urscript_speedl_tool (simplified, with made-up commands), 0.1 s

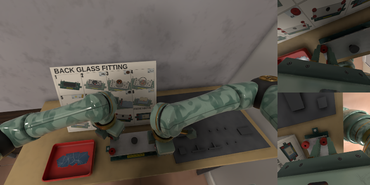R 74 481 151, 0 100 0, 15 0 -99, 22. L -108 482 189, 0 100 -2, 89 -1 -46, 22. Base. Head -7 49. Camera 548, 0 75 66, 100 0 0

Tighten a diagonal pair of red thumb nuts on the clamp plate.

right: speedl(in_tool([-0.003, -0.003, 0.002, 0.00, 0.00, 2.23]), a=5)
right: rq_move(254)
left: speedl(in_tool([-0.004, 0.002, 0.001, 0.02, 0.00, 2.23]), a=5)
left: rq_move(254)
set_base([0.000, 0.000, 0.00])
set_head([0.00, 0.00])
